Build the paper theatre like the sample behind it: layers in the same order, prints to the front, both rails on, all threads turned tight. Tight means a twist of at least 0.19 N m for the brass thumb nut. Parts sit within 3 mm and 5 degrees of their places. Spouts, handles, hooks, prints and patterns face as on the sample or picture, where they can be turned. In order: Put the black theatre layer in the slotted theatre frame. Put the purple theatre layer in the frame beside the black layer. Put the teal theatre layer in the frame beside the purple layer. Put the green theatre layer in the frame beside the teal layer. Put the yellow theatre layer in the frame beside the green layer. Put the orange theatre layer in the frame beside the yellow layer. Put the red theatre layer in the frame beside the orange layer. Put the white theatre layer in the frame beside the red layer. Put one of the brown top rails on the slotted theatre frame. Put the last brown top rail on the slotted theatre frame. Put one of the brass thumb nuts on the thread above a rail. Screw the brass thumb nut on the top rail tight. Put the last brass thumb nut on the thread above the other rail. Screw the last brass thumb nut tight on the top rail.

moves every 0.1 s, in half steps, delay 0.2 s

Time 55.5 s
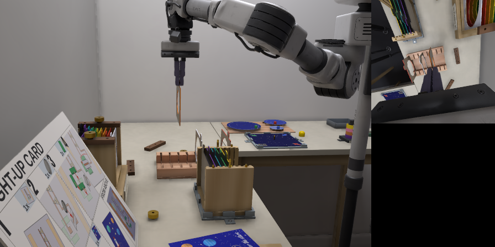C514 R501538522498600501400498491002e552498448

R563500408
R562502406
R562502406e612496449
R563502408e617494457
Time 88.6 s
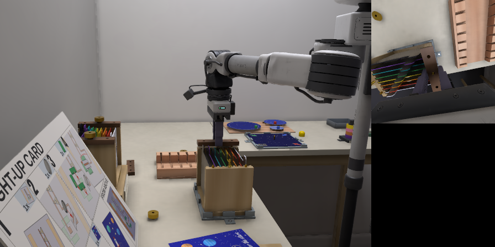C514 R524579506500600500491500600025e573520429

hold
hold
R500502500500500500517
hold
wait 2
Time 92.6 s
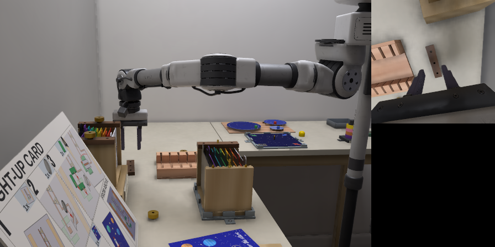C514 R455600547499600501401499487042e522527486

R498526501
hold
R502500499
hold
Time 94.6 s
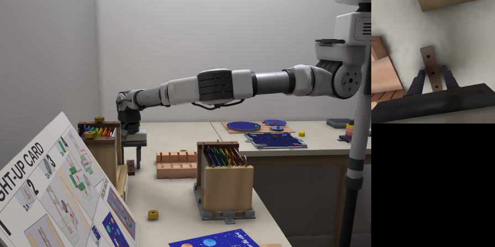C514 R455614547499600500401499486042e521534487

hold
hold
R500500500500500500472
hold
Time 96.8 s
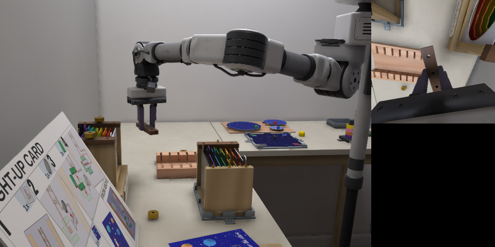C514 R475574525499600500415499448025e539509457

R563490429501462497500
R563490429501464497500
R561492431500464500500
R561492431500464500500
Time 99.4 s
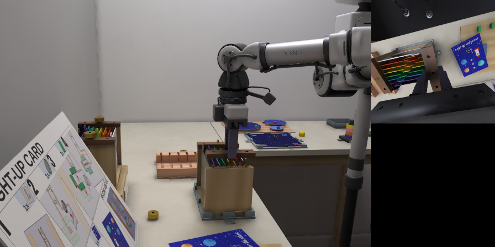C514 R528574464499600500509500400025e610505424

R500516500
R500518500
R500520500
R500518500
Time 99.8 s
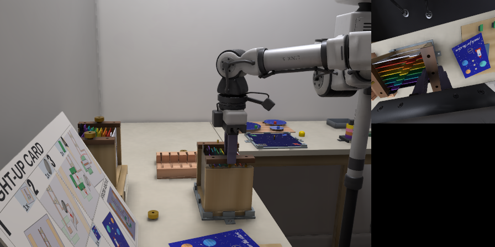C514 R528577464499600500508500400025e610507424

R500510500
R500504500
hold
hold
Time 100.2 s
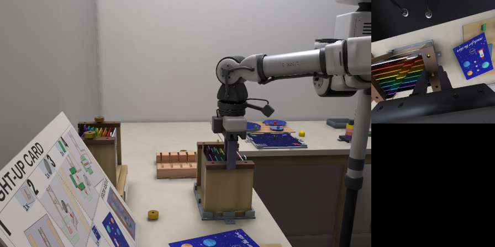C514 R528580464499600500508500400025e609508424

R500504500500500500517
hold
hold
R500502500
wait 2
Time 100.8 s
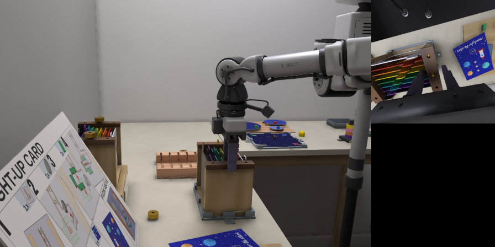C514 R528580464499600500508500400042e609508424

hold
hold
R500484500
R500466500
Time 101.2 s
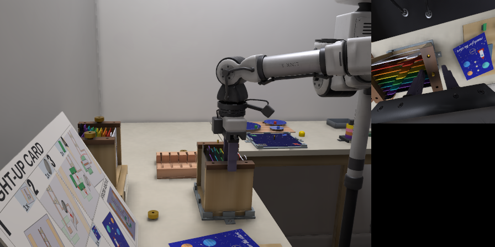C514 R528580464499600500508500400042e609508424

R500442500
R498430508500498500500
R489444544500492500500
R481470581500486500500e442478509
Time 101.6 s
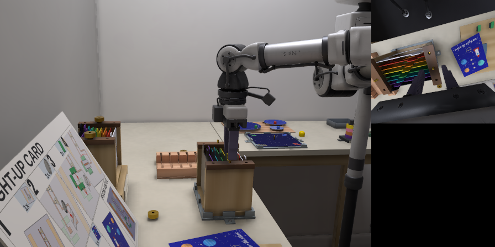C514 R528569464499600500509500400042e611503425

R477494601499484498500e415510502
R474508604500484500500e404516507
R474514604502482499500
R477514605502482499500e402490527
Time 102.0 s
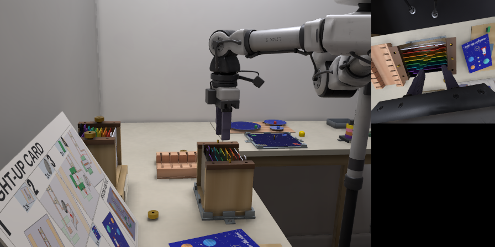C514 R523566487499600500522500402042e594502427

R477514605500482500500e394518526
R474514604501482502500e393520536
R474514604501482502500e400504547
R475512606500484500500
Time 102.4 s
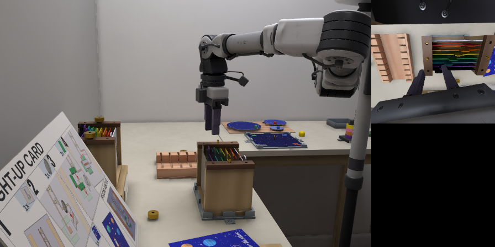C514 R518569507499600501533501406042e571503433

R475512606500484500500
R474512604501482502500
R476514603501482502500
R476514603501484502500
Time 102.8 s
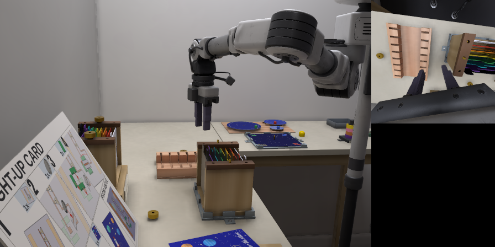C514 R513572530499600500545501411042e551501448

R475516602501484502500
R476518599501484502500
R477522593500484500500
R479526590502484499500
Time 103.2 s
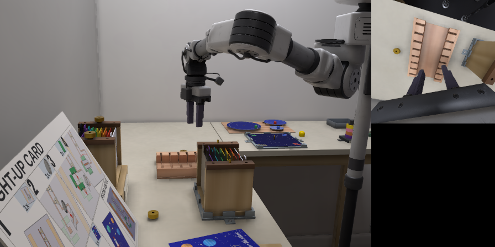C514 R508575553499600500556501417042e535501467

R480530587503486501500e458524574
R480534582501488502500e463530574
R482540574501488502500
R483544569501488502500
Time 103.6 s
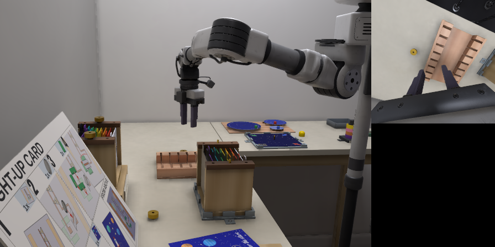C514 R504582572499600501564501424042e526506484

R487550559501490502500
R488556549501492502500
R491560536
R494560525500496500500
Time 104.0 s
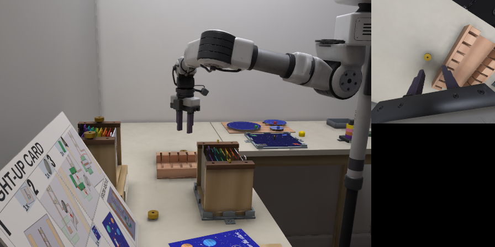C514 R501593585499600501570501429042e521513498

R497554514
R498544504
R500524500
R500510500
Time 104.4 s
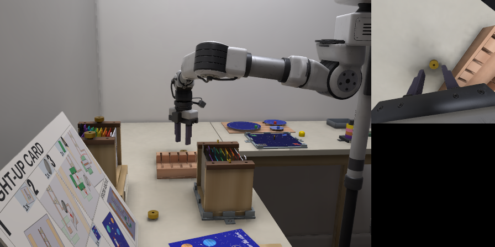C514 R500605588499600501572501430042e519519503

hold
hold
hold
R504508500
R506518499502500499500
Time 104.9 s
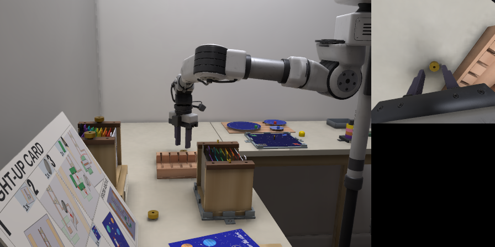C514 R500606588499600501571501430042e519520503

R504526500
R502526499
R500524500
R500520500
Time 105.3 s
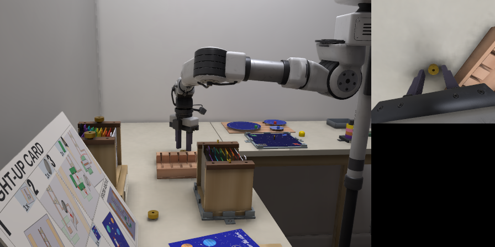C514 R501611588500600502571502430042e519523503

R500512500
hold
hold
hold
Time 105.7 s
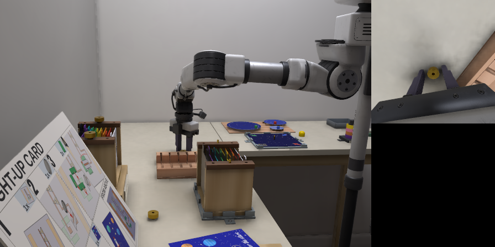C514 R501613588499600502571502430042e518524503

R500498500500500500460
R500500500500500500460
R500500500500500500460
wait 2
R500500500500500500468
hold
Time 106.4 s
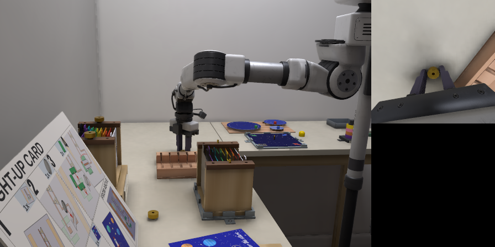C514 R501613588499600502571502430025e518524503

hold
R500492500
R500476500
R501456495500498500500
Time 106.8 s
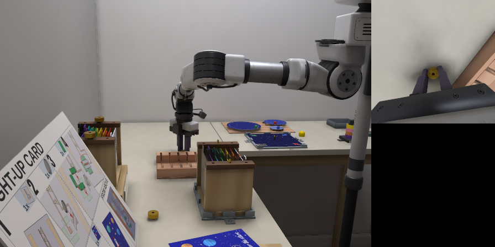C514 R501612588499600502571502430025e518524503

R503436486
R511426468499494498500
R518424445499488498500
R523430425500484500500
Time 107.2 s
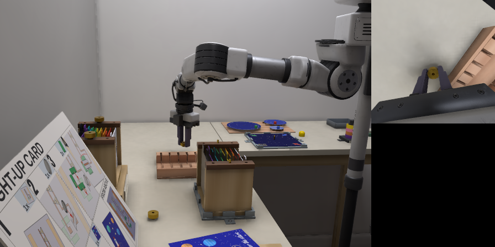C514 R501600585499600502573502432025e520516498

R525440415500482500500
R529450408499480498500
R529456405497480499500e545466412
R528460404497480499500e549476412
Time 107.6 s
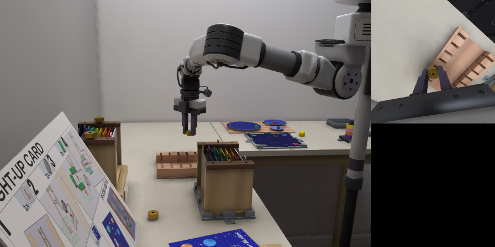C514 R508586564499600502583502444025e527505480

R528460404499480498500e553500405
R529460405499480498500e560502405
R528460404499480498500
R528460404499480498500
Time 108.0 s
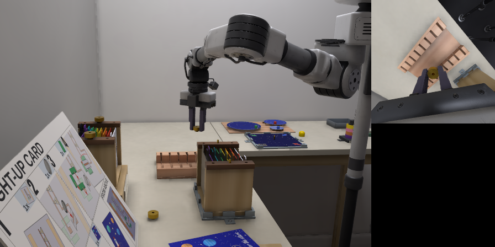C514 R514577544499600501590501457025e539503460

R529458405499480498500e584484423
R529460405499480498500e582516423
R529460405499480498500e587522427
R527466409500480500500e592510440
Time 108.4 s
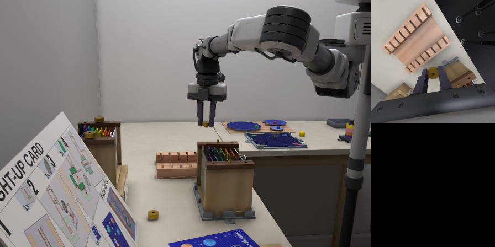C514 R520568523499600501596501471025e557501443

R525476415500482500500e590502452
R519494435499486498500e566504467
R509518464
R502528487
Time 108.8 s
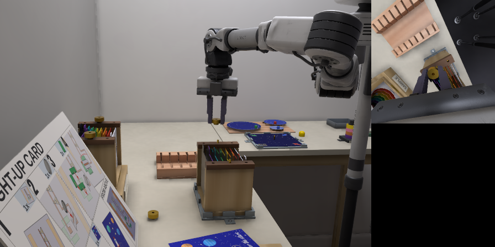C514 R525564506499600501598501483025e576503432

R501516497498500501500
R500504500
hold
hold
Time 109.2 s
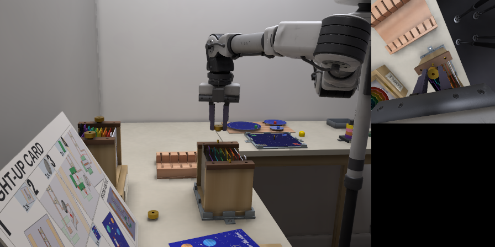C514 R525567506499600500598501483025e576504431

hold
R501510502
R500522504503500501500
R499528503
R499528503
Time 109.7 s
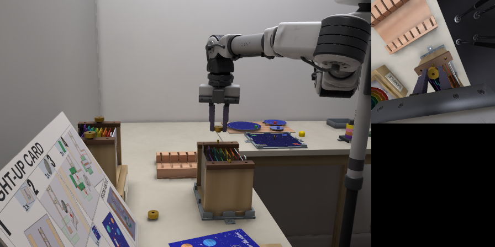C514 R525571506499600501598501483025e576505431

R499520503
R501514502
R500510500
R500508500
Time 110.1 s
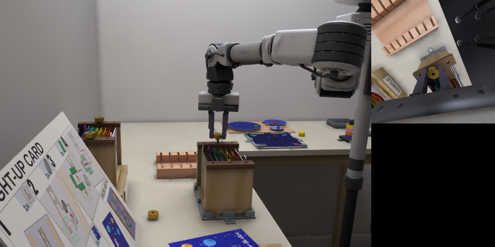C514 R524574506499600501598501483025e575507431

hold
hold
R500502500500536500500
R500502500500574500500
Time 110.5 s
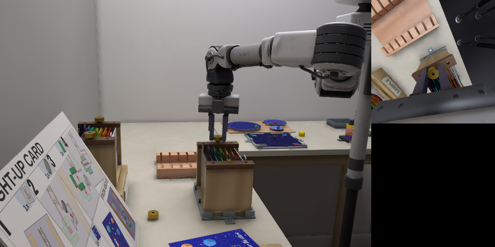C514 R524575506499600501598501480025e575507431

R500502500501596502500
R500502500501606502500
R500502500500612500500e496534493
R500502500500614500500
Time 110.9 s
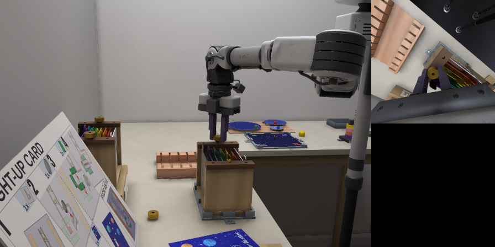C514 R525575506499600501568501427025e574512430

R498502501501614502500
R498502501501612502500
R498502501501612502500
R498502501501612502500
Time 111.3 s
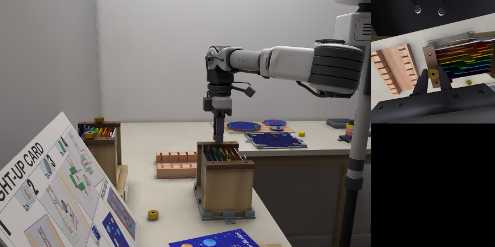C514 R525575506499600501491501400025e574518429

R498502501501614502500
R498502501501614502500
R498502501500612500500
R499502503500612500500
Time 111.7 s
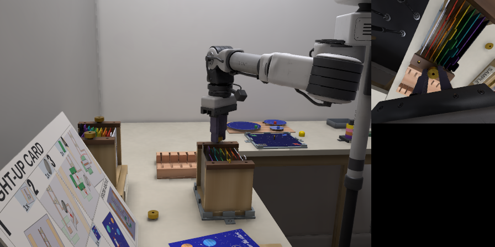C514 R525576506499600501414499448025e573522428

R499502503501614502500
R499502503500614500500
R499502503500612500500
R499502503501612502500
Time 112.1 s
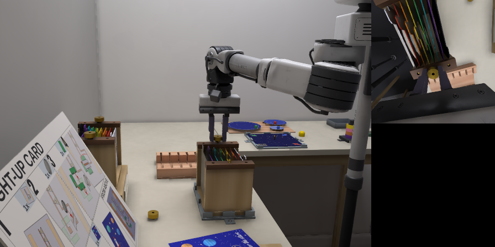C514 R524576506499600501402499519025e572526428

R499502503501614502500
R499502503500614500500e494522501
R499502503500612500500e497498502
R499502503501612502500e503480501
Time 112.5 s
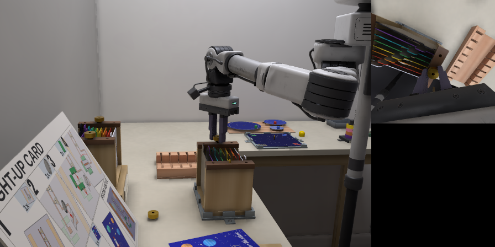C514 R524576506499600501448499585025e571530429

R501502502501612502500
R501502502501610502500
R501502502500602500500
R501502502500588500500
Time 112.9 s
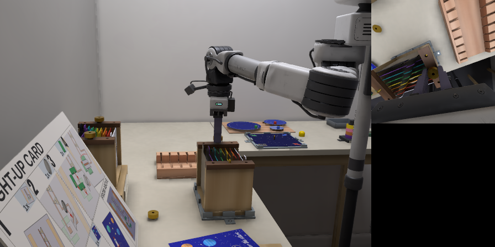C514 R524576506499600501528499596025e572529429

R501502502501552502500
R500502500500518500500
R500502500500504500500
hold
